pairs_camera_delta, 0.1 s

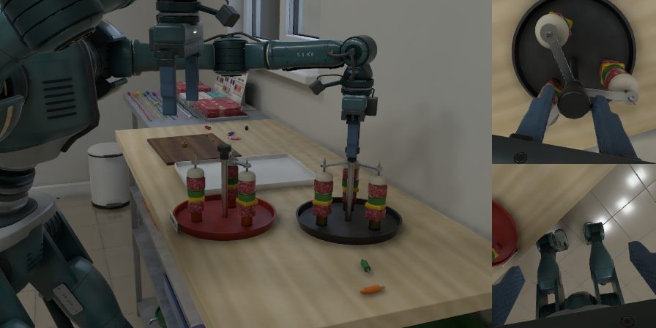R -103 -102 882, -1 95 30, -19 29 -94, 110. L 231 -34 1194, 0 95 30, 27 -29 92, 40. Base. Camera 499, 0 -95 -30

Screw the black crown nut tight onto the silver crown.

R: position x=+0 y=+0 z=+0 | L: rotation rx=+0.0 ry=-6.0 rz=-1.9
